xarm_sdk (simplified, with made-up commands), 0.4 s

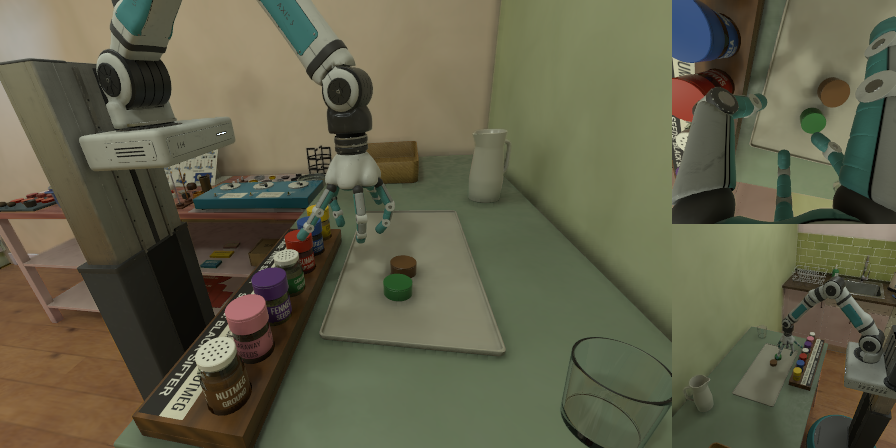R 568 -133 136, -1 0 -100, 79 -61 0, 74, tips 0 -45 147, 113 -36 129, 26 37 147, -26 36 147, -109 -35 133. Base. Camera 646 -690 390, -19 90 -40, 98 17 -9
arm.set_servo_cartesian([568.2, -132.8, 136.2, -179.7, 0.3, 52.2])
arm.set_gripper_position(399)
arm.move_thumb(0.0, -45.1, 146.7)
arm.move_index(112.6, -36.3, 129.2)
arm.move_middle(26.4, 36.8, 146.5)
arm.move_ring(-26.4, 36.3, 146.6)
arm.move_little(-109.0, -35.2, 132.8)
base.move(0.0, 0.0, 0.0)

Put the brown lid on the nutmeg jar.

arm.set_servo_cartesian([648.4, -99.9, 89.8, -180.0, -0.2, 58.1])
arm.set_gripper_position(403)
arm.move_thumb(0.0, -45.4, 146.7)
arm.move_index(113.4, -36.4, 129.4)
arm.move_middle(26.7, 37.1, 146.6)
arm.move_ring(-26.8, 36.8, 146.4)
arm.move_little(-111.9, -36.3, 129.8)
